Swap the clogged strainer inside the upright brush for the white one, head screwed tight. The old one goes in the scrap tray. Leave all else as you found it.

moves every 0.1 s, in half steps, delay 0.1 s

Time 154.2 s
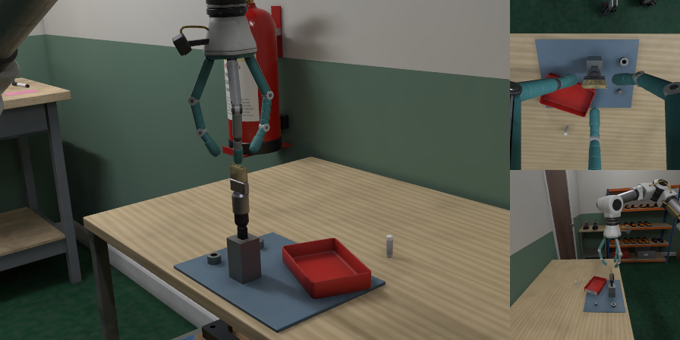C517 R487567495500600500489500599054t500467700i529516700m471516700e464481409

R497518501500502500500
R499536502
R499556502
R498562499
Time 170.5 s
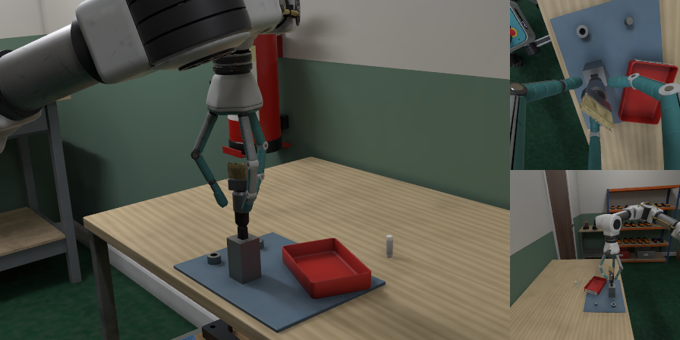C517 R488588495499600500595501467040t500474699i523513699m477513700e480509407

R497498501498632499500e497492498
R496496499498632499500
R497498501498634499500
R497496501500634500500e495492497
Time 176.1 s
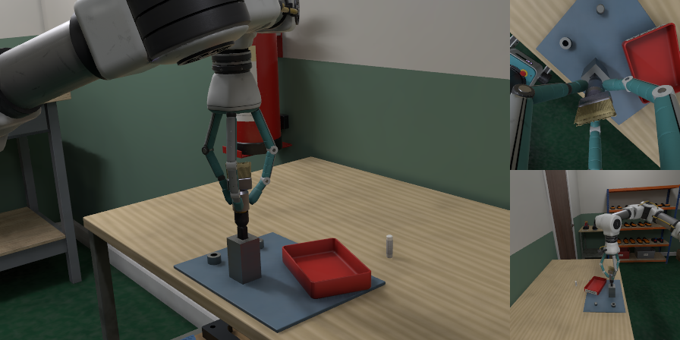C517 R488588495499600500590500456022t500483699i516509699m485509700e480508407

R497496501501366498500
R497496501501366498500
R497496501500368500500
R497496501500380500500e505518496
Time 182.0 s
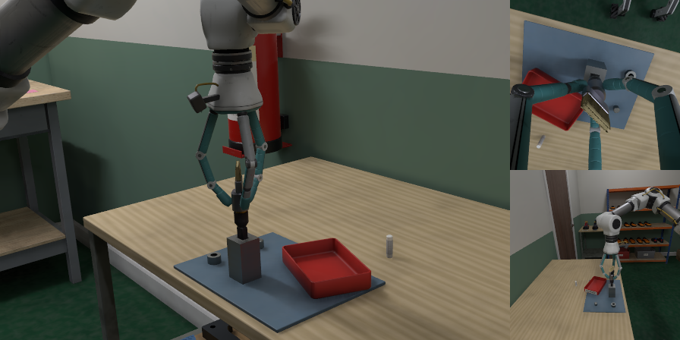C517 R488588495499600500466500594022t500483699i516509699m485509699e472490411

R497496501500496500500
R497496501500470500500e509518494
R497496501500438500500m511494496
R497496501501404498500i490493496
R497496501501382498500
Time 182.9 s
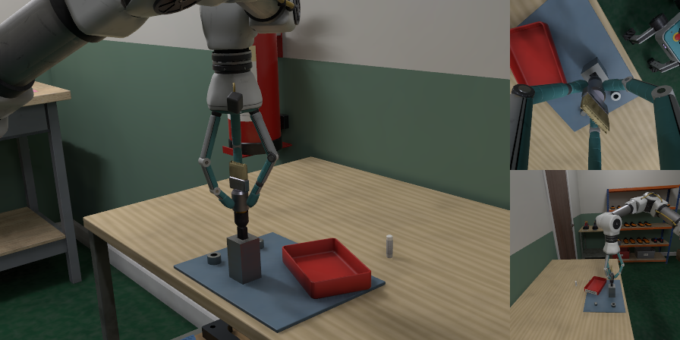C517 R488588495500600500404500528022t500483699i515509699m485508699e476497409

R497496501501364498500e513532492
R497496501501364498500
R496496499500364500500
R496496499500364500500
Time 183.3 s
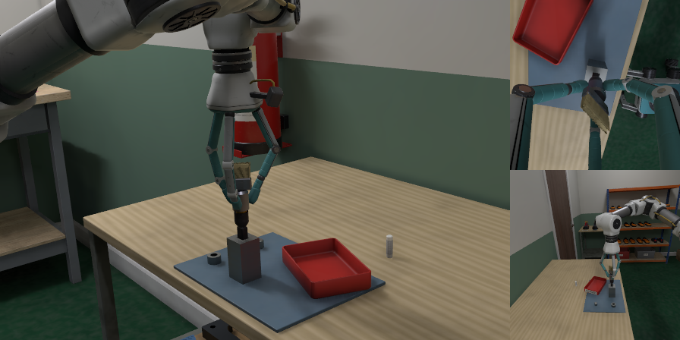C517 R488587495500600500412500452022t500483699i515509699m485508699e477501408

R497496501500364500500e509526494
R497496501500364500500
R497496501500364500500
R497496501500364500500e509526494
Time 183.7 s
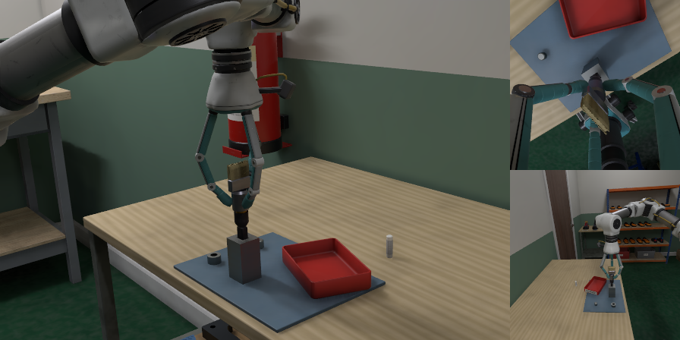C517 R488588495500600500472499404021t500483699i515509699m485508699e479504408

R497496501503364499500i491491496m512495496
R497498501502364501500
R497496501502364501500
R497496501500364500500
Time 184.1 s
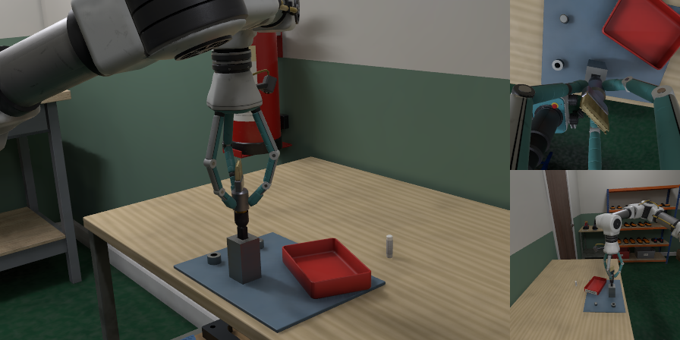C517 R488587495500600500547500412021t500483699i515509699m485509699e480507407

R497496501500366500500e506520494
R497496501501366498500
R497498501500364500500
R497496501500364500500i488494496m510493497
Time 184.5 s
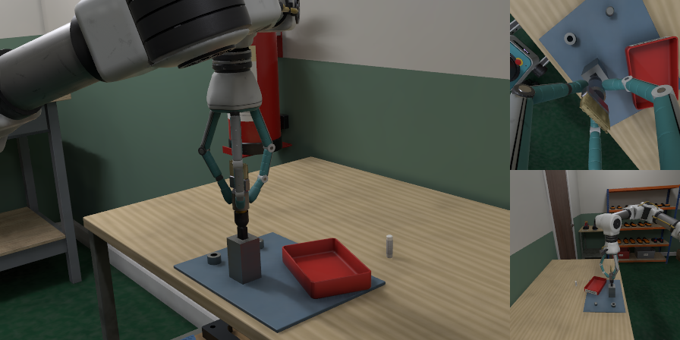C517 R488587496500600500595500470021t500483699i516508699m486509699e480509407

R496498499500364500500e505520496
R496498499500366500500
R496498499500378500500
R497496501500394500500
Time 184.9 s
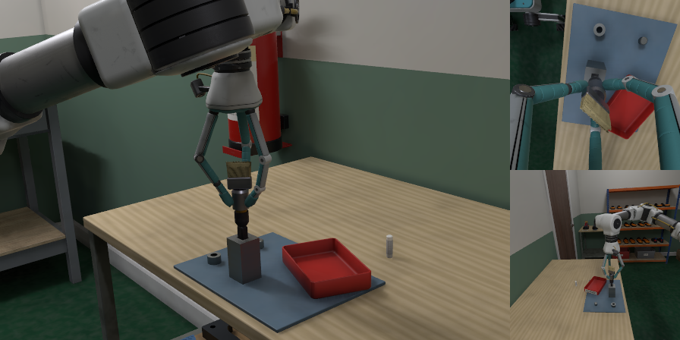C517 R488587495500600500589500546021t500483699i516509699m486509699e481511407

R497496501500430500500
R498492499
R498484499500488500500
R497474501i488494496m510492496
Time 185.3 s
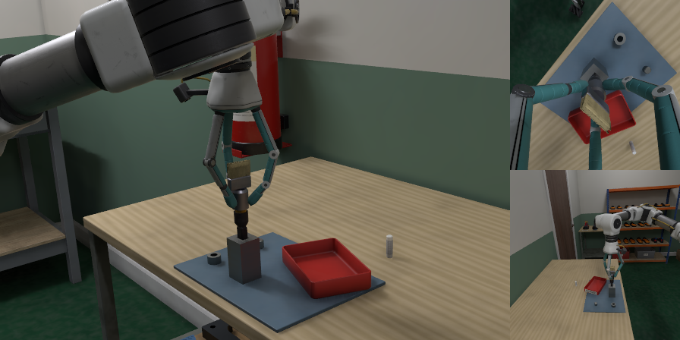C517 R488587495500600500565500576021t500483699i516509699m486509699e481511407

R497460501
R496452499
R496454499
R496466499
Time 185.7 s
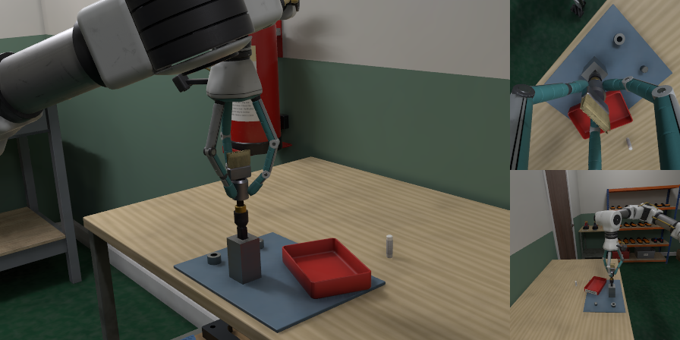C517 R488581495500600500564500577021t500483699i515509699m485508699e480509407

R497480501e501504498
Re502508497
R497494501
hold
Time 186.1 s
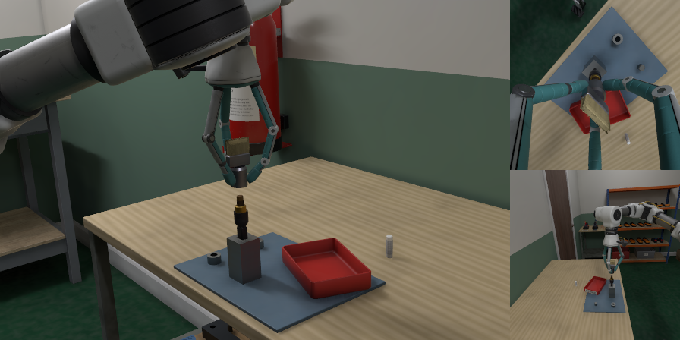C517 R488578496500600500564500577021t500483699i515509699m485508699e480509407

hold
R498490506500510500500
R499486516500522500500
R504500534500550500500
R505524551500574500500
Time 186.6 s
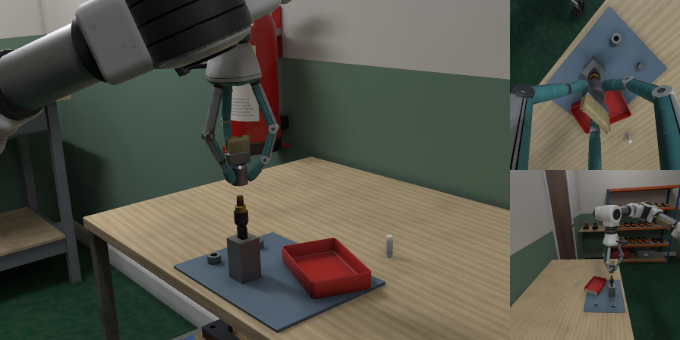C517 R488577497499600500570500571021t500483699i515509699m485508699e480507409

R511546564500598500500e513484561
R512556573500610500500e515488569
R511560574501616498500e516494575
R510562576501618498500
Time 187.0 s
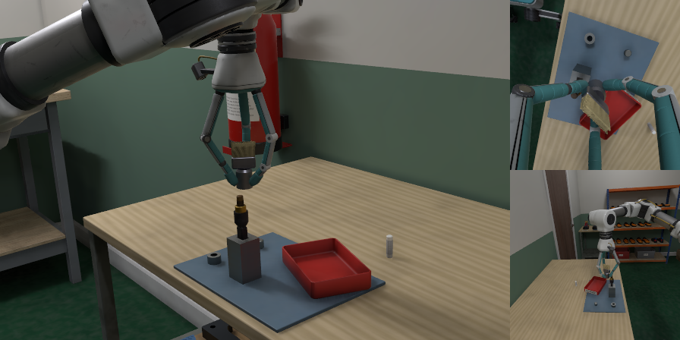C517 R490584507499600500597501524021t500483699i515509699m485508699e482504421

R512566577501618498500
R511574574501614498500
R509582563501596498500
R506586547501572498500
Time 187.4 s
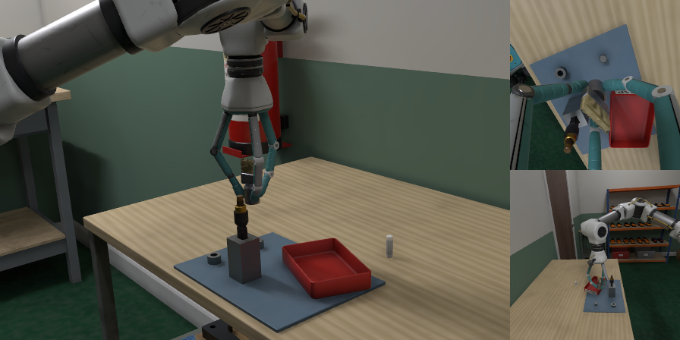C517 R493596520499600499591500459021t500483699i515509699m485508699e484502436

R501574527501544498500
R500556512e511528519
R498530503
R497512501503502499500
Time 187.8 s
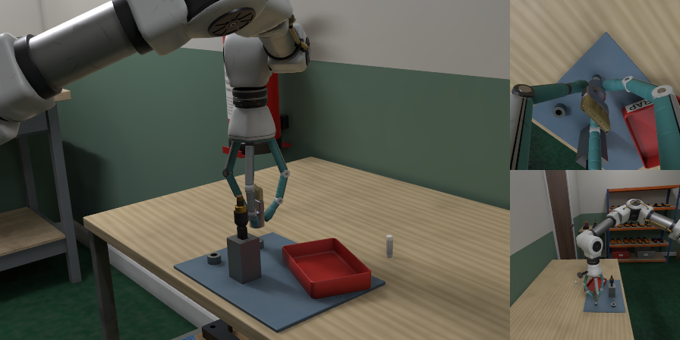C517 R493608525500600499578500437021t500483699i515509699m485508699e485506442

hold
hold
hold
R498510499t500508498i489492496m511493496
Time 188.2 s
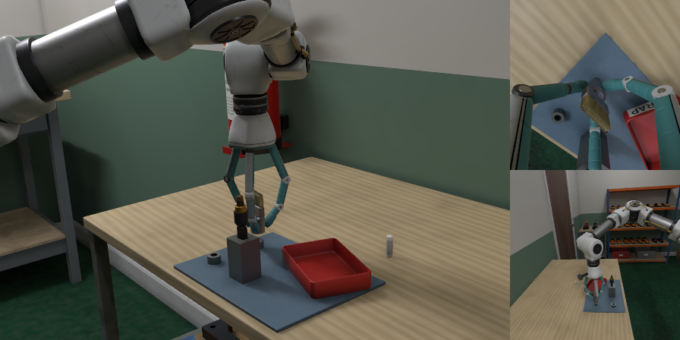C517 R493609525500600500577500437021t500483699i515509699m485508699e486506441

R499522497
R499530497
R500530500
R497526501
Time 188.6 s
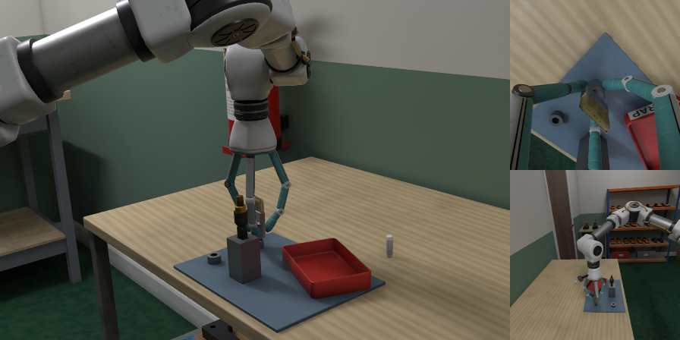C517 R494613525500600500577501437021t500483699i516508699m485508699e486508442

R497524501
hold
hold
R498500499i489494496
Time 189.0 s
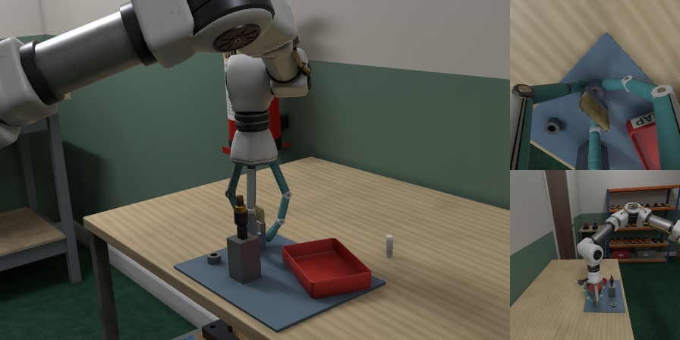C517 R494617525500600500577500437021t500483699i516508699m485508699e487509443

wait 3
Rt500506498i491495497m508495497
Rt500502499i497498499m503498499
Rt500499500i501500500m499500500
Rt500499500i501501500m499501500
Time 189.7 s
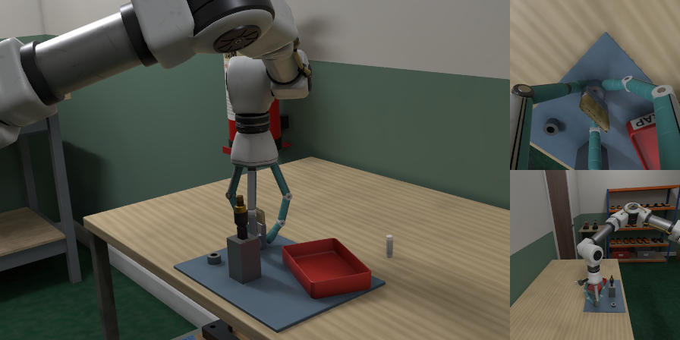C517 R494617525500600500577500437023t500482699i516509699m485508699e487509443

Rt500498500i502501500m498501500
Rt500498500i502501500m498501500
Rt500495500i505503500m495503500
Rt500490500i509506500m490506500
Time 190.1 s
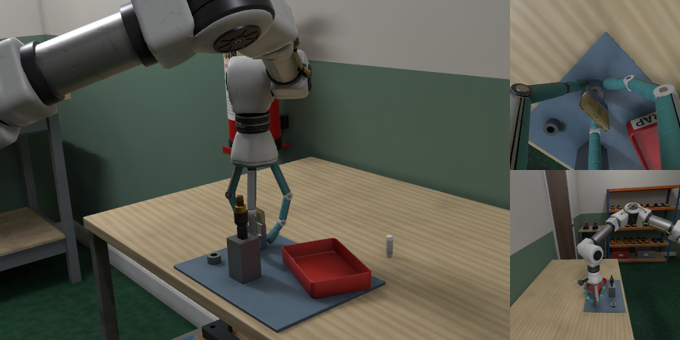C517 R494617525500600500577500437028t500479699i518510699m483510699e487509443

Rt500489500i508505500m490506500
Ri506504500
hold
hold
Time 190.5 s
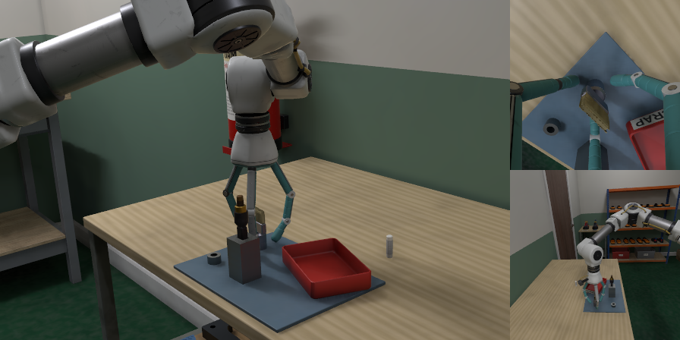C517 R494617525500600500577500437051t500468699i528516699m472516699e487509443

R496496499
R496484499
R497466501
R497444501
R497426501
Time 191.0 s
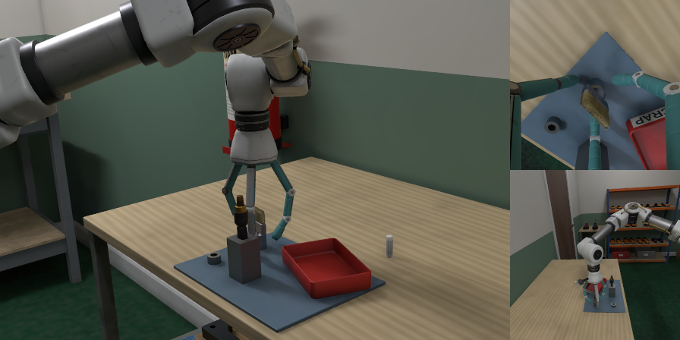C517 R494615525500600500577501437052t500467699i528516699m472516699e486507442

R497416501
R497412498t500503500i498499500m502499500e489474483
R495404492t500508500i493496500m507496500e489476476
R493398481t500512500i490494500m510494500e489476466
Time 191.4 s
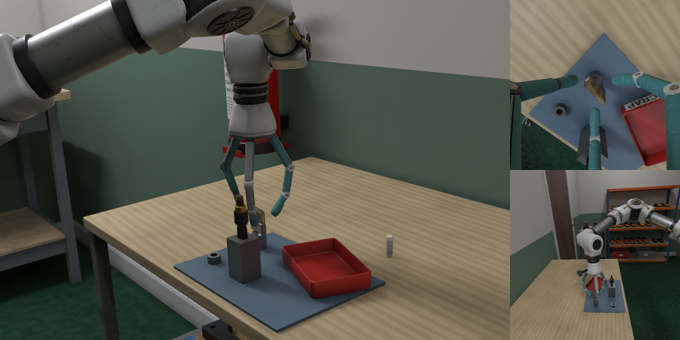C517 R494601525500600500577500437050t500469699i527516699m473516699e484502438

R488396459t500511500i490494500m510494500e486476445
R484406433t500504499i496498499m505497499e484482423
R479426408t500501500i499500500m501500500e483496401
R476446394t500501500i499499500m502499500e484512389
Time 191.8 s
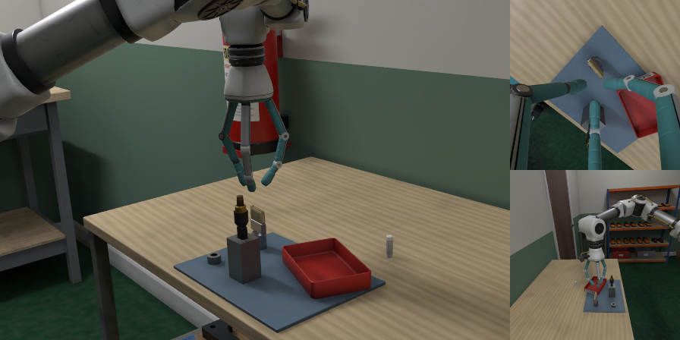C517 R492585517500600501577501437026t500481699i517510699m483510699e481498427

R475464391t500506499i493496499m507496499e485526390
R477474399t500499500i501500500m500500501e485532402
R481490426t500503499i496498499m504497499e490532427
R486504452497500501500t500498501i502501501m497502501
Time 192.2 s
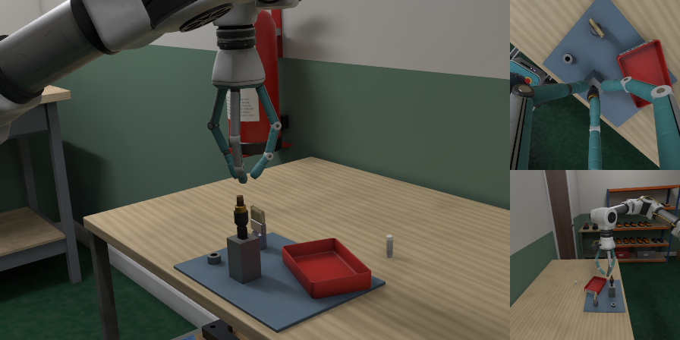C517 R489579500500600501577501437021t500482699i515509699m486508699e478502409

hold
R495506492
hold
hold
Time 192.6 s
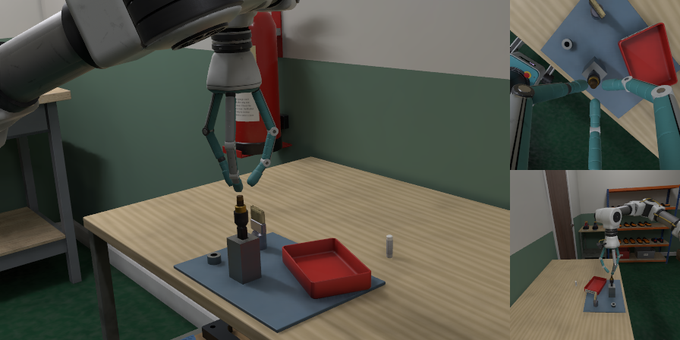C517 R488580495500600500577500437023t500482699i515509699m484509700e478504407

hold
R496512502
R495528504
R495536504
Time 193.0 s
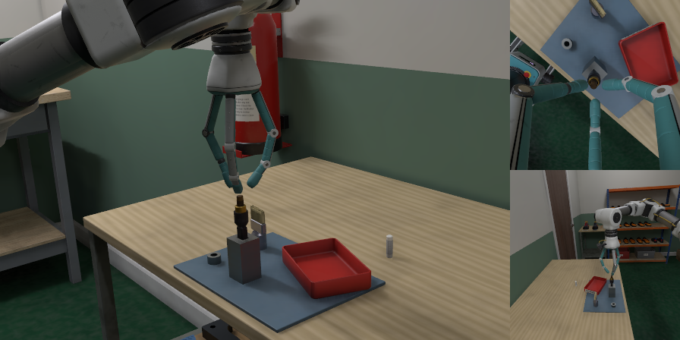C517 R488582496500600500577500437023t500482699i515509699m484509700e478504407

R496532502
R496520499
hold
hold
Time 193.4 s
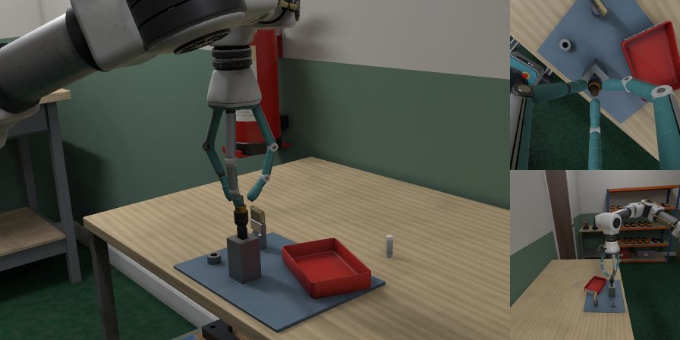C517 R488587496500600500577500437023t500482699i515509699m484509700e479505408

R497498501t500502500i498499500m503498500
Rt500505500i496498500m505497500
hold
Rt500505500i496498500m505497500
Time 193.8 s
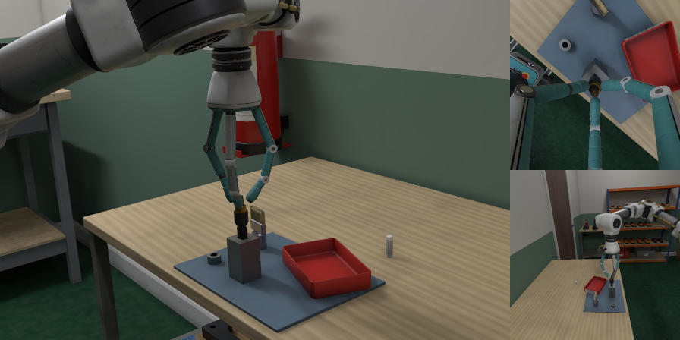C517 R488587496500600500577500437015t500486699i512507699m489507700e479505408

Rt500505500i496498500m505497500
Rt500505500i496498500m505497500
Rt500501500i496498500m501499500
Rt500503498i495497498m505497497
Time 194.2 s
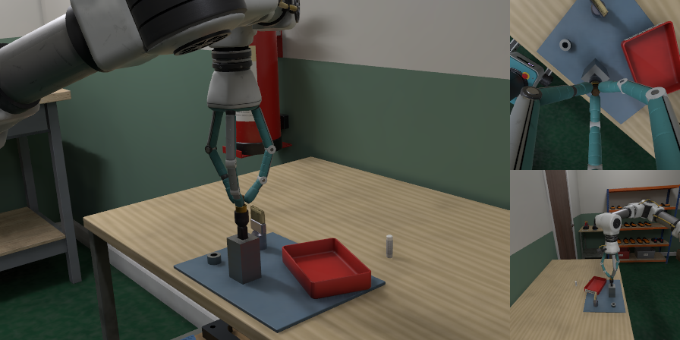C517 R488587496500600500577500437008t500490700i510506700m491505700e479505408

Rt500507497i491495496m510494495
Ri492495496
hold
Rm509495497
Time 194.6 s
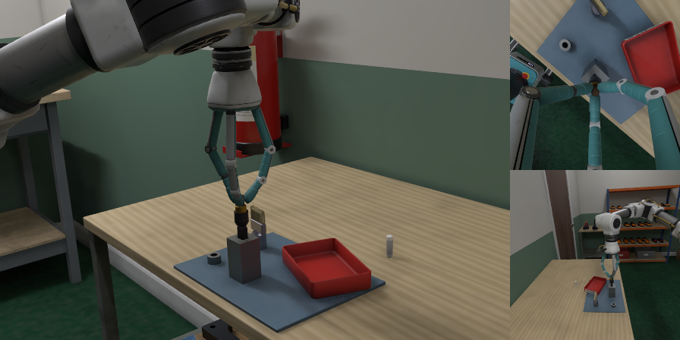C517 R488587496500600500577500437006t500490699i509505699m492504699e479505408

hold
hold
R497488501
R497476501
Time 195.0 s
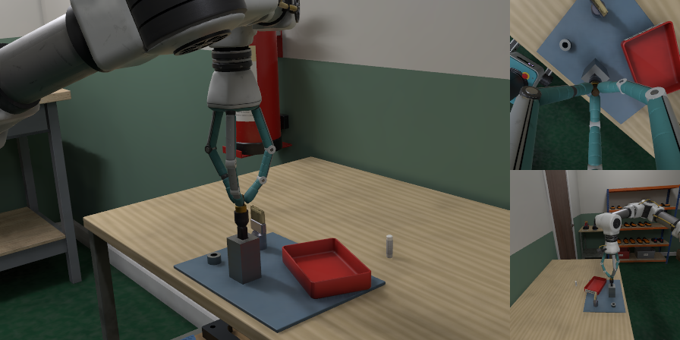C517 R488587496500600500577500437006t500490699i509505699m492504699e479505408

R497460501
R500450500
R517448499
R540458497
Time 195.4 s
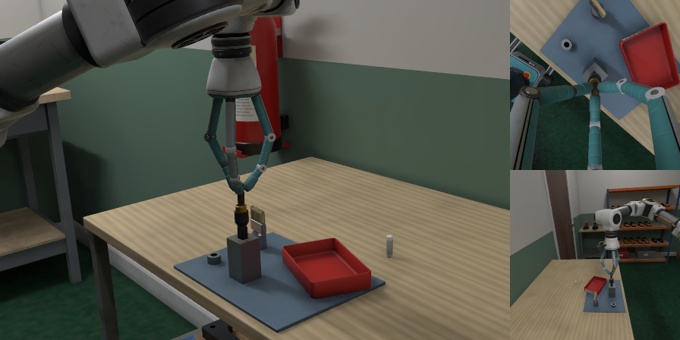C517 R489580496500600500577500437006t500490699i509505699m492504699e478503407

R570492495
R590532494e515528507
R603564493
R608576492
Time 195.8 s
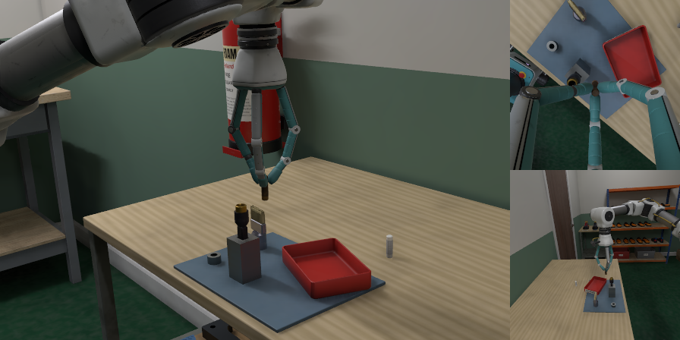C517 R502583495499600500577501437006t500490699i509505699m492504699e480505409

R604574491
R592568491
R566558493
R540546497
